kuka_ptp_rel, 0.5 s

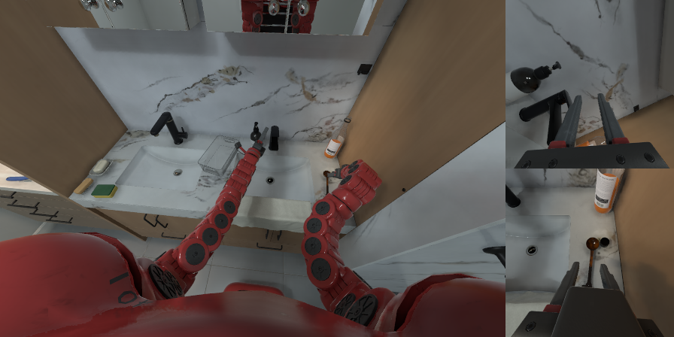R joints 44 9 -28 24 -37 -32 -35, 675 -341 126, 54 -3 -84, -10 -99 -3, 40. L joints 51 9 -32 5 105 -7 91, 829 16 242, 95 -30 11, -19 -28 94, 30. Torso joints 752. Camera 160 7 792, 62 6 -79, 10 -99 0

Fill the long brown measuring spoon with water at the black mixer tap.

R: PTP_REL {A1 -1.70, A2 -0.89, A3 0.94, A4 0.73, A5 1.01, A6 0.63, A7 -0.88}
L: PTP_REL {A1 -5.20, A2 -0.42, A3 -2.39, A4 1.71, A5 6.12, A6 5.14, A7 4.63}
